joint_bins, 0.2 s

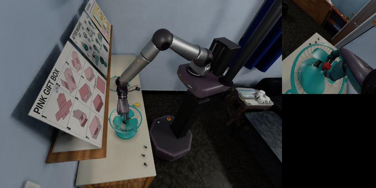R joints 0 65 -12 81 -113 -53 46, 580 41 183, -1 1 -100, 23 97 0, 31, tips 15 24 124, 24 69 125, 6 70 125, -10 42 56, -22 41 51. Torso joints 895. Base. Camera 730 540 957, -30 -62 -73, -93 37 8

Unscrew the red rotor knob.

130 117 139 156 180 170 128 108 128 127 128 128 130 128 128 130 128 128 127 130 128 126 131 128 128 128 128
